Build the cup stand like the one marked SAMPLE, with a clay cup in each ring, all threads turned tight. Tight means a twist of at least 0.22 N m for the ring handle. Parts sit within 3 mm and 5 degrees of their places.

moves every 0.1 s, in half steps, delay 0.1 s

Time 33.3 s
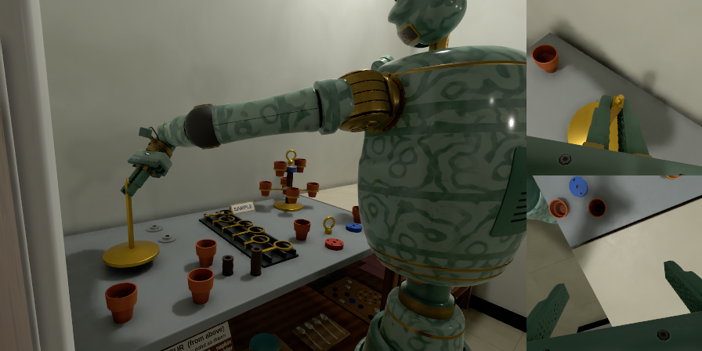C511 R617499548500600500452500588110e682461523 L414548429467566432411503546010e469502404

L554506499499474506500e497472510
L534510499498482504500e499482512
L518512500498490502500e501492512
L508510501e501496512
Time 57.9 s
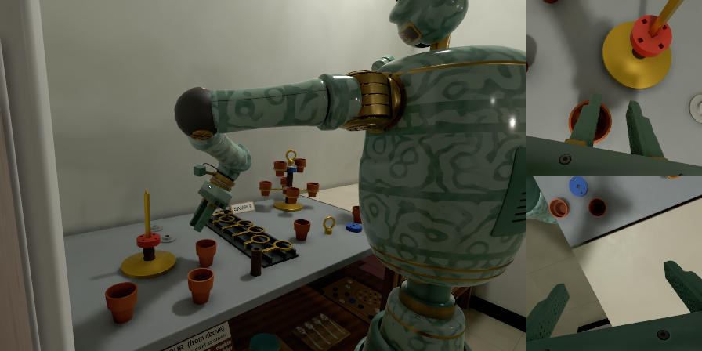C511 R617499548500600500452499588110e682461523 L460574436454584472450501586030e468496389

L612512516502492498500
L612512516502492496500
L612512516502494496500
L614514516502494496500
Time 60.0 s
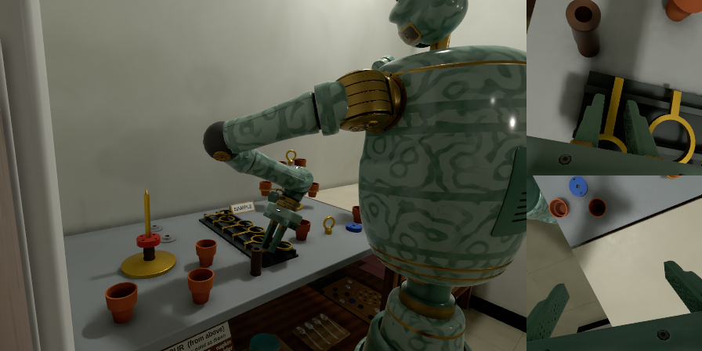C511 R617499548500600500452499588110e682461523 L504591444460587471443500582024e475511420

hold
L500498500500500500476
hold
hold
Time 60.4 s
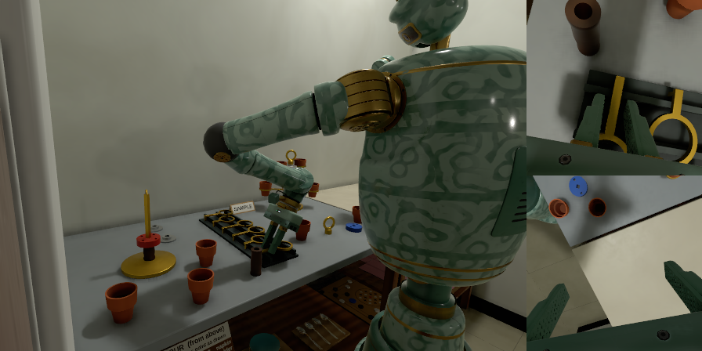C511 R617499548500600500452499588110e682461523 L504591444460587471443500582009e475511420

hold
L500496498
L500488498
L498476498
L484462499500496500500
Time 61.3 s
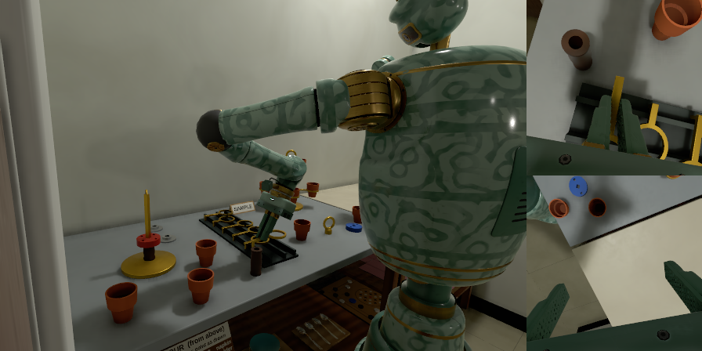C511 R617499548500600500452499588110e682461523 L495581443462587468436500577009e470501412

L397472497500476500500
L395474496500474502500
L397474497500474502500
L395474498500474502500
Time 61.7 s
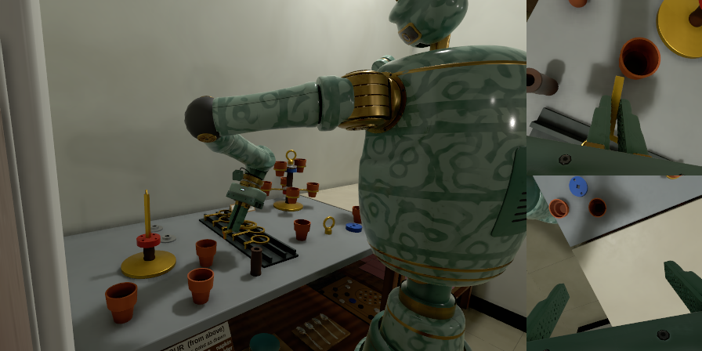C511 R617499548500600500452499588110e682461523 L476576443468587462425501566009e468497403

L397472497500474500500
L399474497500474500500
L398474499500474502500
L400476499500476502500
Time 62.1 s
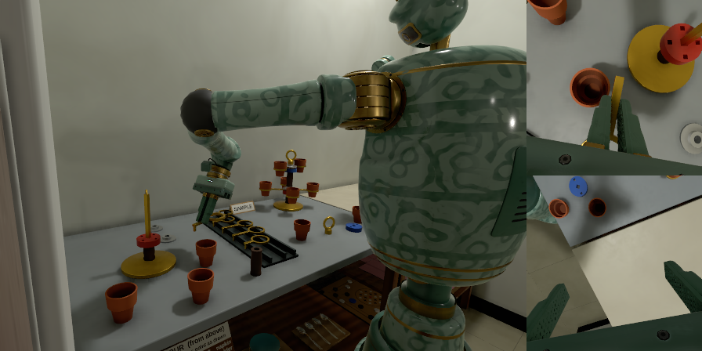C511 R617499548500600500452499588110e682461523 L452570442477587456412501548009e468495400

L400478499500476502500
L409490498500480502500
L426504499500486502500
L454516500500492502500
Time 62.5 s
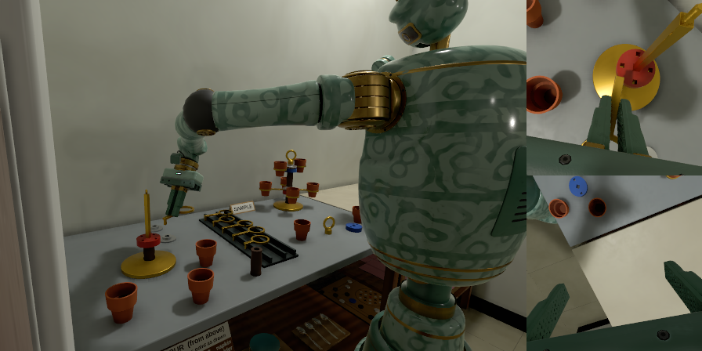C511 R617499548500600500452499588110e682461523 L432567442484587453406501533009e468496406

L480520502500496502500
L496516500
hold
L502500500
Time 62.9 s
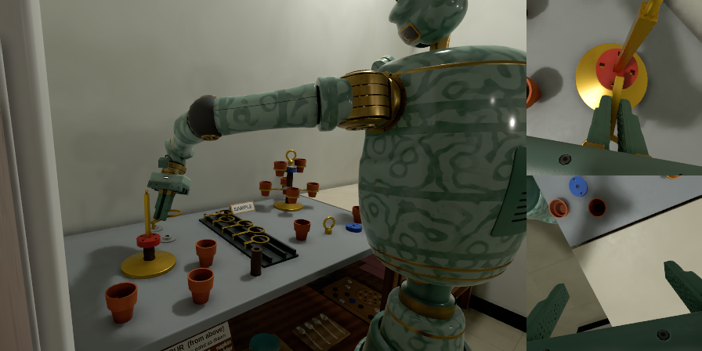C511 R617499548500600500452499588110e682461523 L428570442485587453405500530009e469498409

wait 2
L502502500
L502508498
L502512498502500500500
L502514498
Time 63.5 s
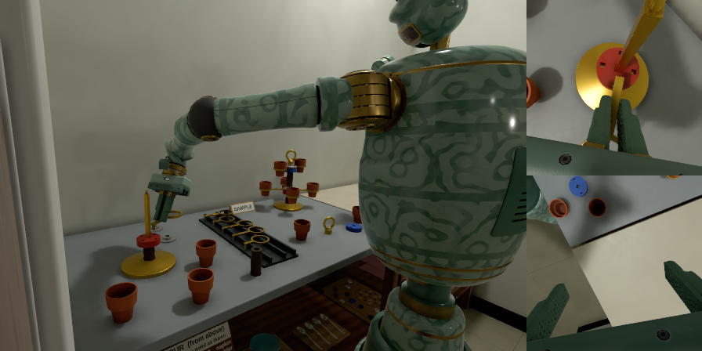C511 R617499548500600500452499588110e682461523 L428571442485587453405500531009e469498409

L502514498
L502516500
L500514500
L500514500
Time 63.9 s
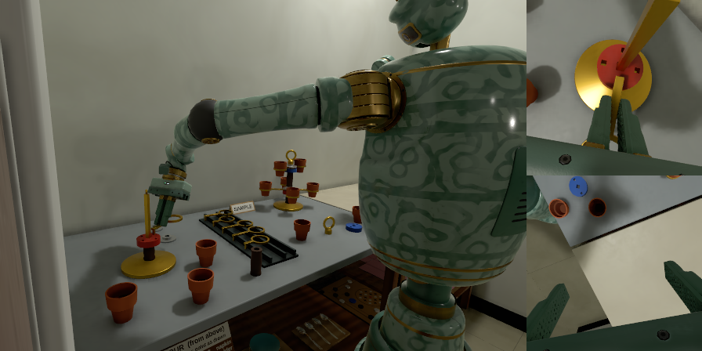C511 R617499548500600500452499588110e682461523 L428574442485587453405500531009e469500409

L502514500
L502512500
hold
hold
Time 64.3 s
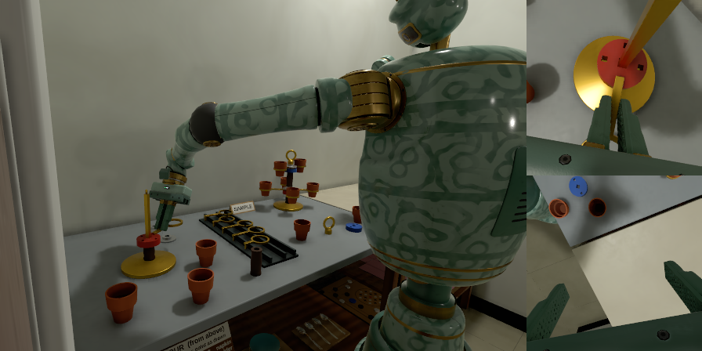C511 R617499548500600500452499588110e682461523 L428577442485587453405500531009e470501410

hold
L500502498500500498515
hold
hold
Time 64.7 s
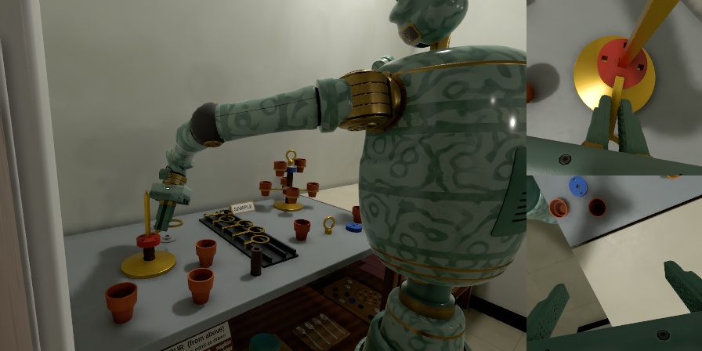C511 R617499548500600500452499588110e682461523 L428578442485587453405501531024e470501410

L500498500
L502492502
L503484506
L505470514502504502500
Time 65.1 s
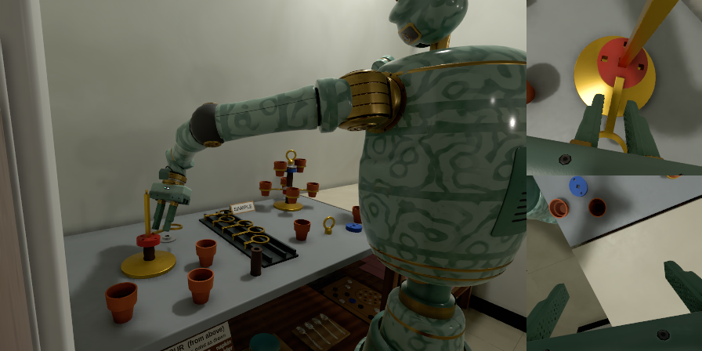C511 R617499548500600500452499588110e682461523 L428577442486587453405501531024e470501410

L514454523502510500500
L531448535502526500500
L553456549504544498500e493472489
L568466560506556497500
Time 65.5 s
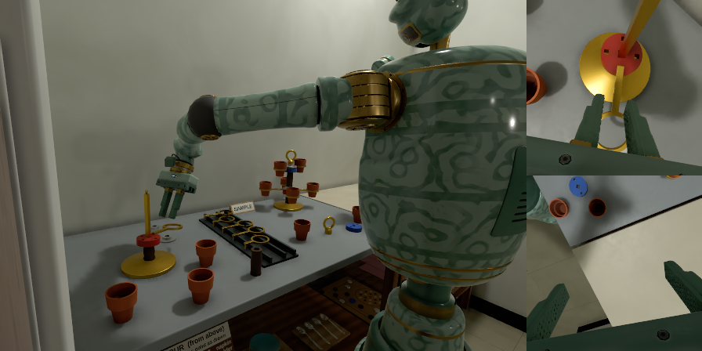C511 R617499548500600500452500588110e682461523 L433568448479588457410500543024e469497409

L572476562506560495500
L572480558506558495500
L565484550504550496500
L552488539502536498500
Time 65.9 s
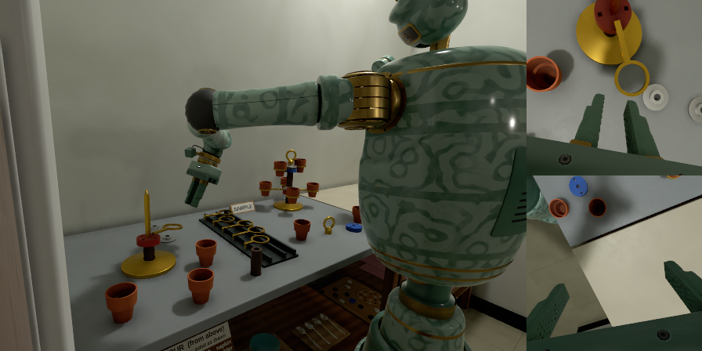C511 R617499548500600500452500588110e682461523 L449563461466590473438500578024e468494407

L535492527502522498500
L519496514500512498500
hold
hold
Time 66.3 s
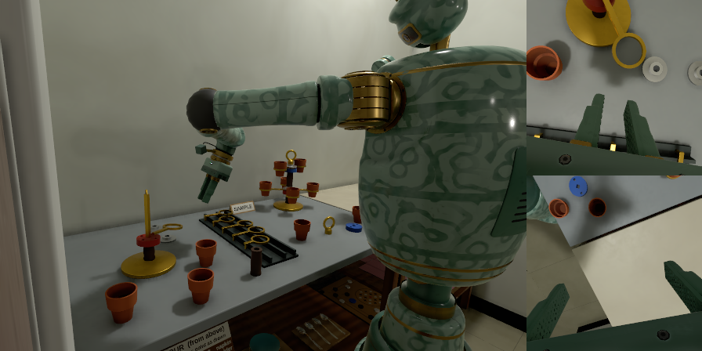C511 R617499548500600500452499588110e682461523 L454562465464591477447501585024e469494409

hold
L500498500
L500500500
R500510500e500510502 L500510500e500516498
R500528502e501528506 L500530500e498542496
R500546502e501542508 L500546498e496560496
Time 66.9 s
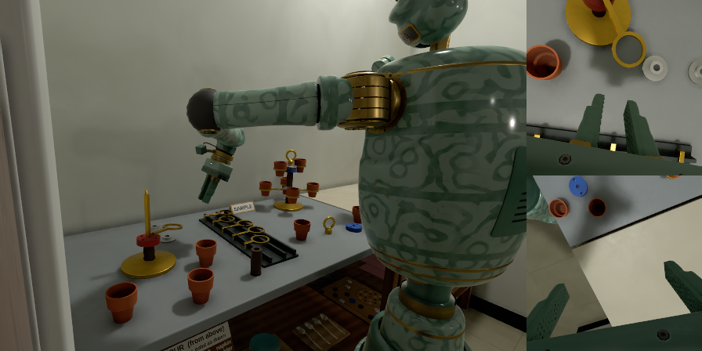C511 R617500548500600501452499588110e682462523 L454563466464591477447501585024e469495409

R498554502e501550510 L500554500e494564499
R500550498e501550510 L500548500e494562499
R502542498e501548510 L500542498e494558497
R502528496e501540508 L500528498e493550495
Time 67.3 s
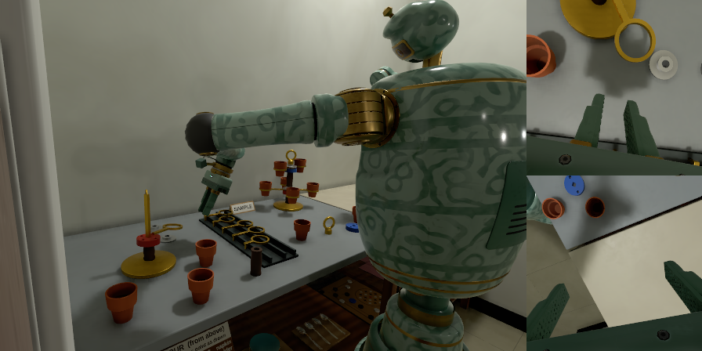C511 R617510549500600500452500588110e682472525 L454574466465591477447501585024e468508408

R502512496e500526504 Le493534495
hold
L500498498
R502498498
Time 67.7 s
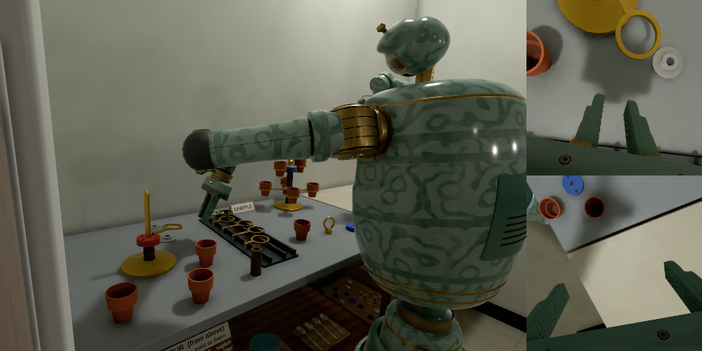C511 R617514548500600500452499588110e683478526 L454577466465591477447501585024e466515407

hold
L502502500
L510500501
L522500504500498502506
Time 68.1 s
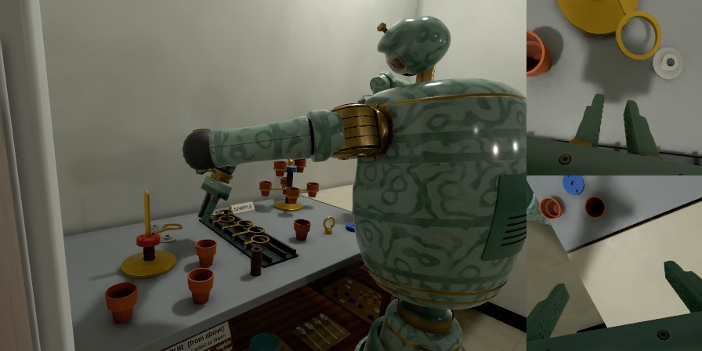C511 R617514548500600500452500588110e683478526 L454577465465591477447501585024e466515408

L545500510
L568502516498496504500
L588504520497494506500
L601508523495494507500
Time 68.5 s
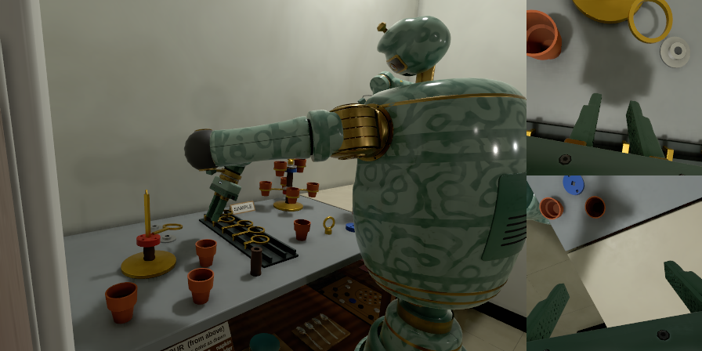C511 R617514548500600500452500588110e683478526 L462578467463590476445500584030e467515411

L594516521497494506500
L578526517496494504500
L547530510
L522528504
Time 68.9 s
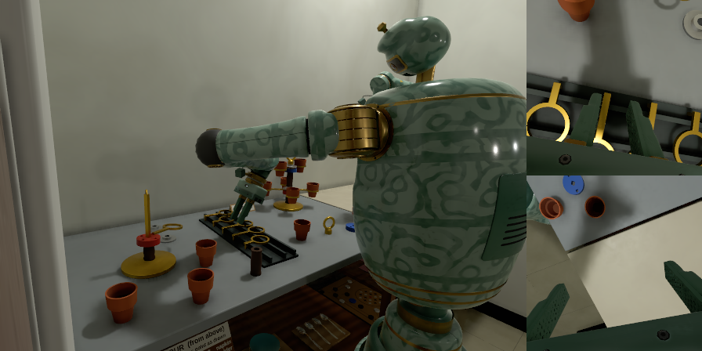C511 R617514548500600500452500588110e683478526 L481581472460587472442499581030e470516425

L506516499500500500500
hold
hold
L500510500500500500494
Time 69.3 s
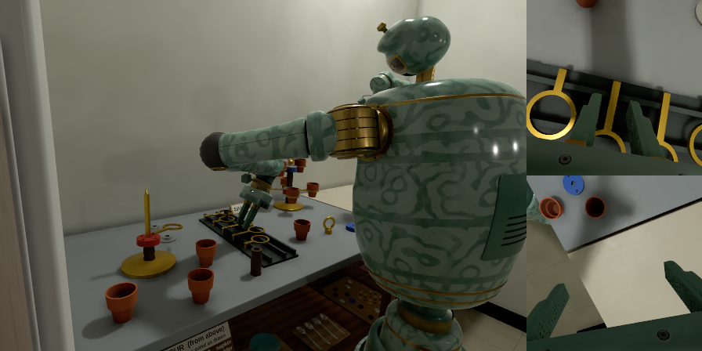C511 R617514548500600500452499588110e683478526 L483585472459587471442500581030e472518428

L500520500
L500524500500502500500
L500524500
L500522498
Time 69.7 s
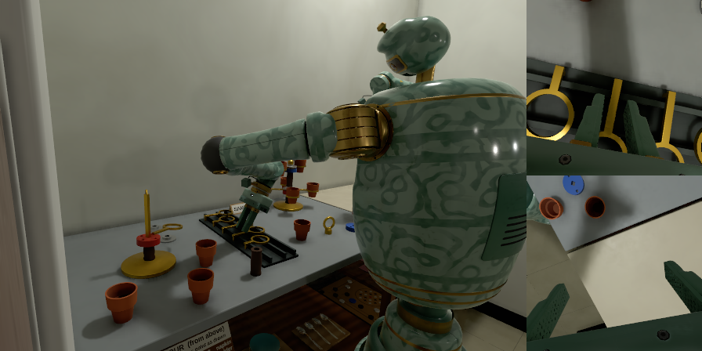C511 R617514548500600500452500588110e683478526 L483589472459587471442500582024e472521428

L500516500
L500508500
L500502500500500500476
hold
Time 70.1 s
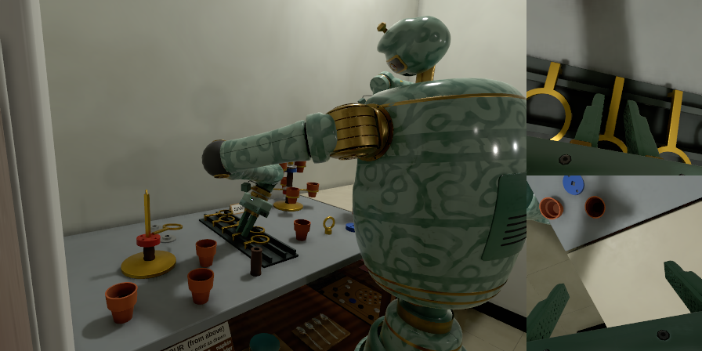C511 R617514548500600500452500588110e683478526 L483592472459587471442500582024e473522428

hold
hold
L500496500
L500488500
L500476496500502500500
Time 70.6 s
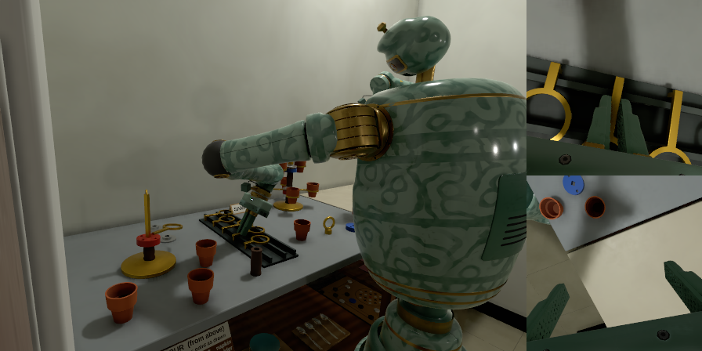C511 R617514548500600500452500588110e683478526 L483592472459587471442500582009e473522428

L489460487500508500500
L476448474500514500500
L454448456500524500500
L436456438500534502500
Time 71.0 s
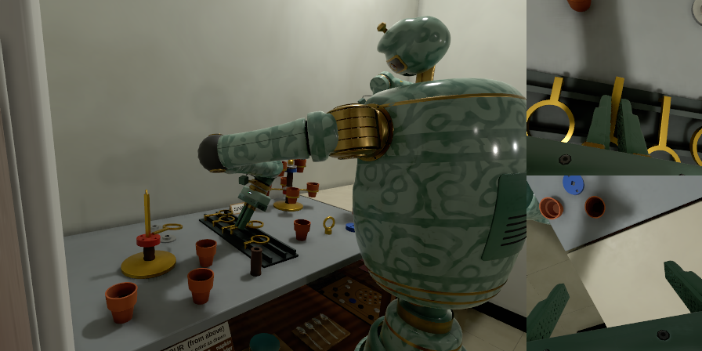C511 R617514548500600500452500588110e683478526 L481584470458587474447500585009e470518424

L425464427500540502500
L423466427500542502500
L425468429498542502500
L425468429498544502500
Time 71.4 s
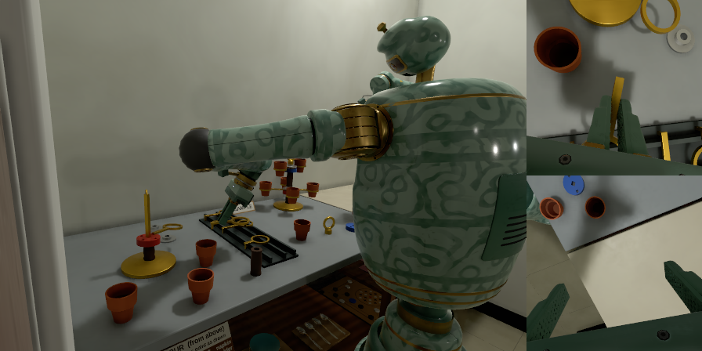C511 R617514548500600500452500588110e683478526 L467576457453587486471499596009e466514399

L427468428498544502500
L427468428500544502500
L425470427500544502500
L427472428500542502500
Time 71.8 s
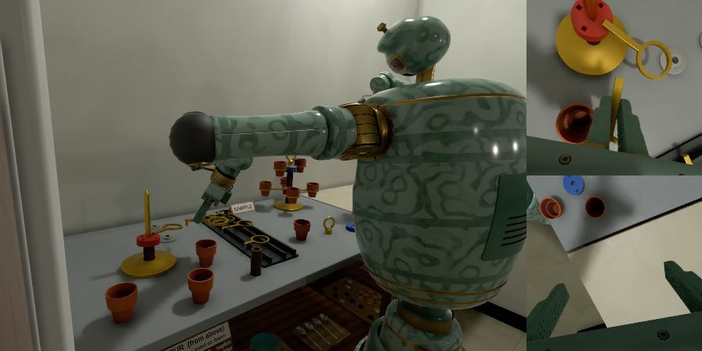C511 R617514548500600500452500588110e683478526 L451570442450587501501500600009e471505372

L436484436498534502500
L447498445498528500500
L467512467500518500500
L485518485500510500500
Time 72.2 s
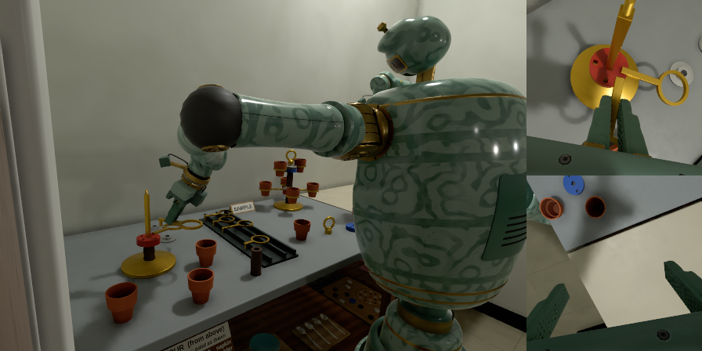C511 R617514548500600500452500588110e683478526 L437567427452587514528500596009e481496353

L498514496
hold
L502500500
hold
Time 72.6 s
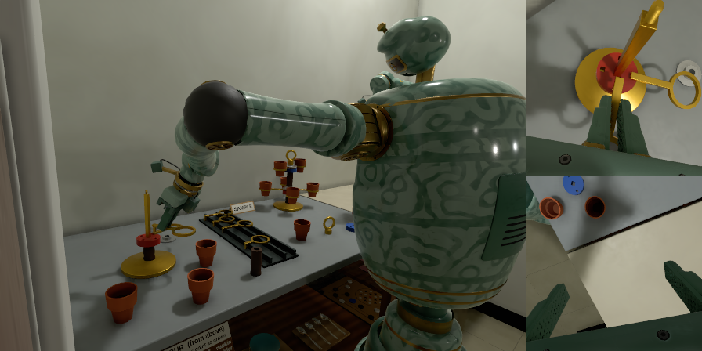C511 R617514548500600500452499588110e683478526 L436570426452586515530500595009e481496354

hold
L502504500
L506508499502500502500
L504512500502500504500
L504516498502498504500
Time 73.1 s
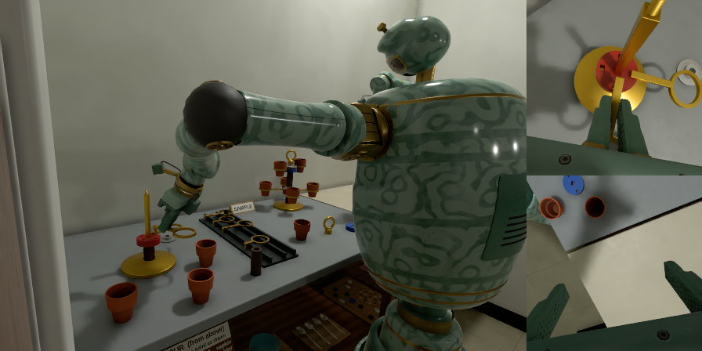C511 R617514548500600500452499588110e683478526 L436572426451586516530500595009e481496354

L502516498
L500516500
L500516500
L500514500
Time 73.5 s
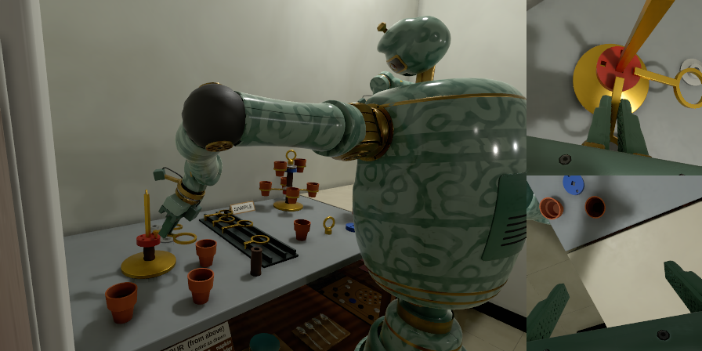C511 R617514548500600500452499588110e683478526 L436575426450585516529499596009e480497355

L502514500
L502512500
L500508500
hold
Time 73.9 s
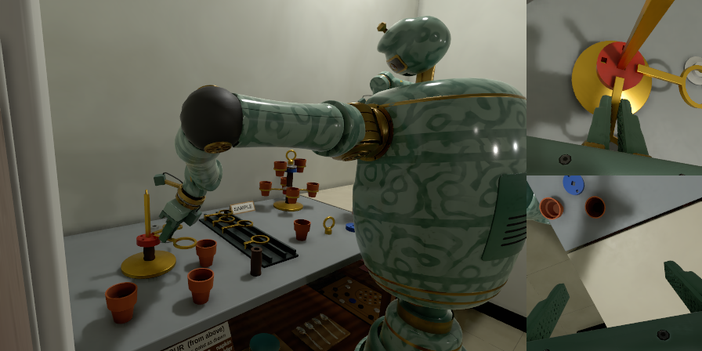C511 R617514548500600500452499588110e683478526 L436578426450585516529500596009e479497356

hold
L502498500
L502498500500500500515
hold
hold
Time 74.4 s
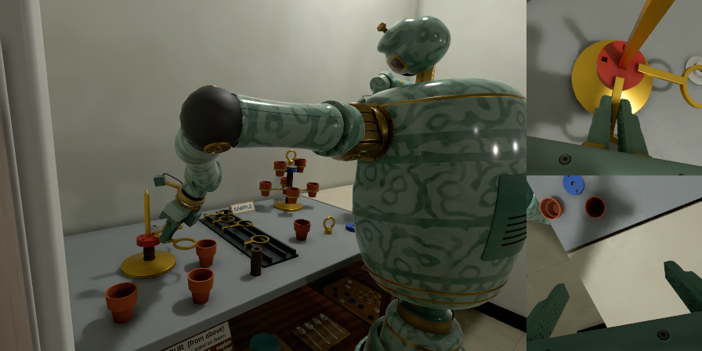C511 R617514548500600500452499588110e683478526 L436578426450585516529500596022e479498356

hold
L500498498
L504488498
L512476499
L525464508498494496500
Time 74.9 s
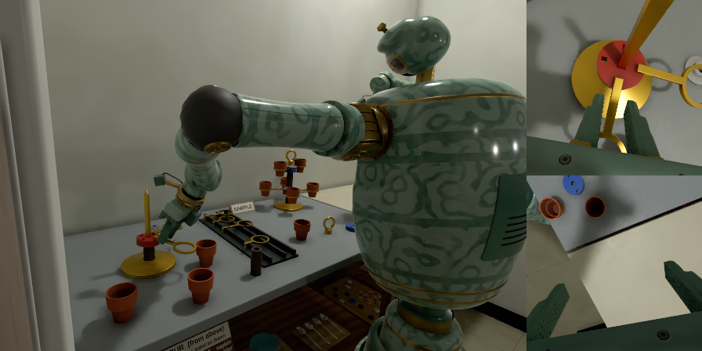C511 R617514548500600500452500588110e683478526 L437577426450585516529500596024e480497355

L536460525497486492500
L547476556497476486500
L554498581498466480506
L557512595498462474500
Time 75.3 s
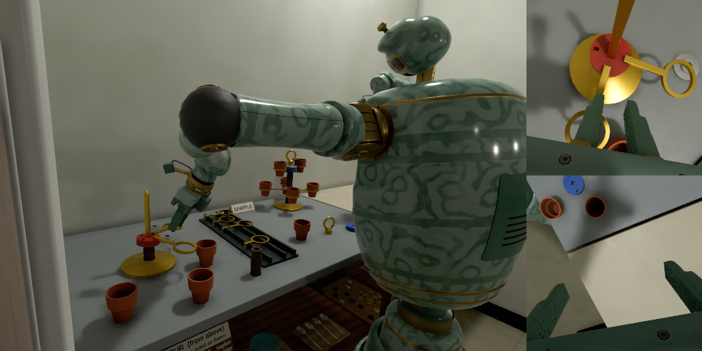C511 R617514548500600501452499588110e683478526 L445571434455589508517500599024e474501364

L557518597498458474500e451546619
L557518599500456474500e463540620
L555516597504456474500e477530617
L559518597505456471500
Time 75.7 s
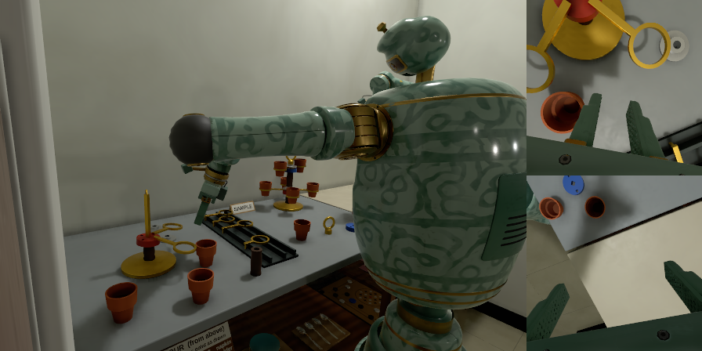C511 R617514548500600501452499588110e683477526 L455573452468595497491500600030e467508383

L557516599508456473500
L558518603510458475500
L555520599510462477500
L548528588510466481500
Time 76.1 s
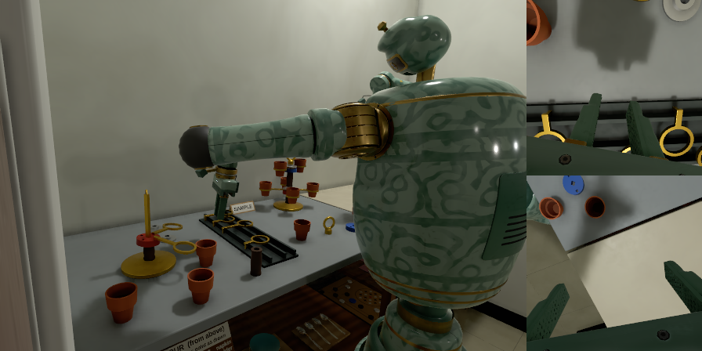C511 R617514548500600500452499588110e683477526 L467578473488599495460500592030e466513405

L539534571511472485500
L524534542507482491500
L510528517506492495500
L500518502
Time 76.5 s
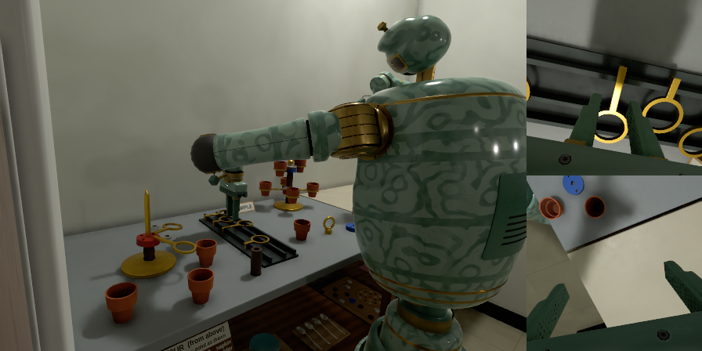C511 R617514548500600500452499588110e683477526 L475585488500600499442501582030e469519417

hold
hold
L500498500
L500500500500500500494
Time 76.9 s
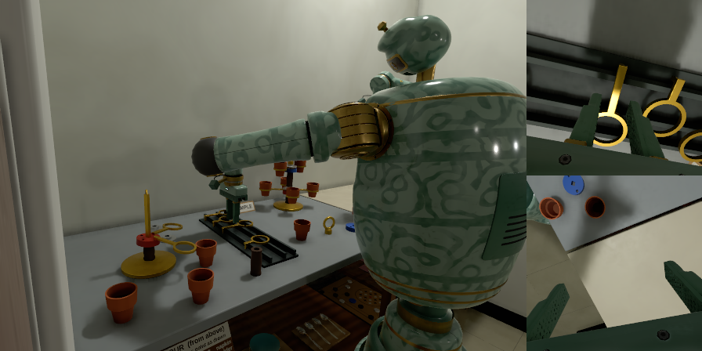C511 R617514548500600500452499588110e683477526 L475586488501600500442500581030e469520417

L500508500
L502520500500500502500
L502526502
L500528502
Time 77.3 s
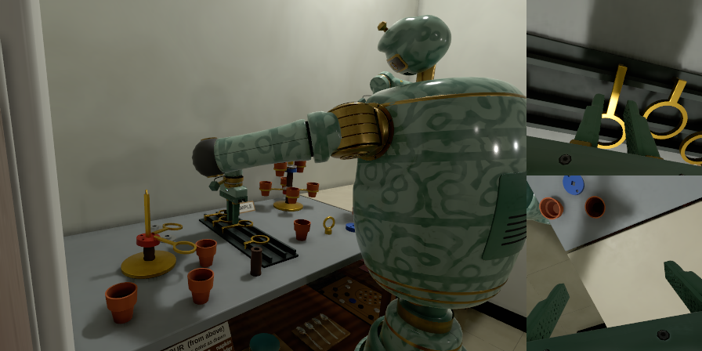C511 R617514548500600500452500588110e683477526 L475589488500600500442500581024e470521418

L500522500
L500516500
L500508500
L500502500500500500476
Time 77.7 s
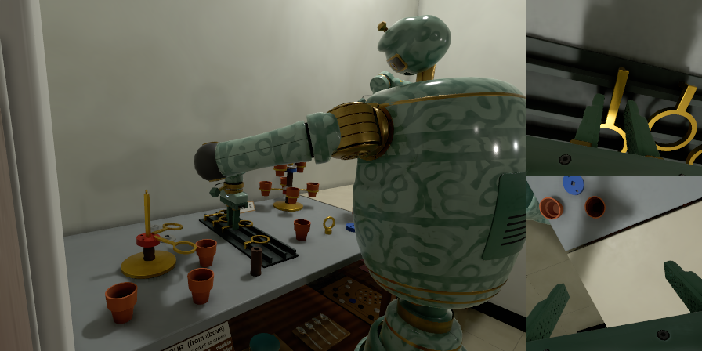C511 R617514548500600500452500588110e683477526 L475593489500600500442500581024e470523418

hold
hold
hold
L502496498
L502488498
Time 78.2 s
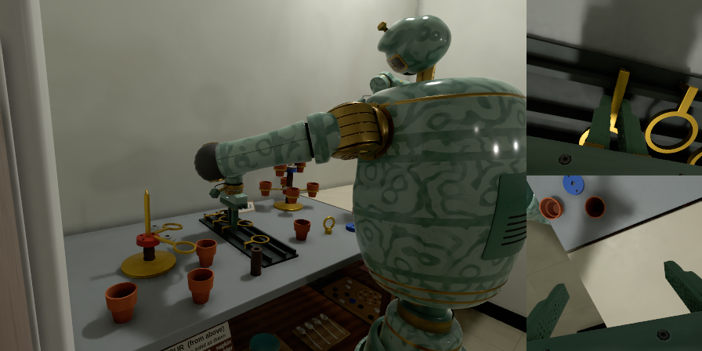C511 R617514548500600500452500588110e683477526 L475594489500600500442500581009e470523418

L500476498500496500500
L491456493500484500500
L478442482500470500500
L457440466500454500500
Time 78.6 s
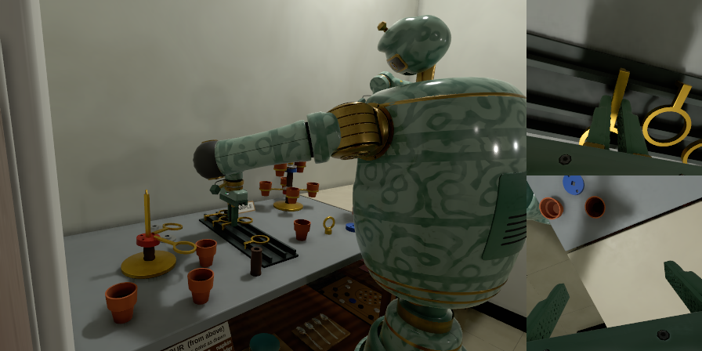C511 R617514548500600500452500588110e683477526 L475589488499600500438500579009e469521417

L442450455500442498500
L435462450500436498500
L435470450500436500500
L437474450500436500500
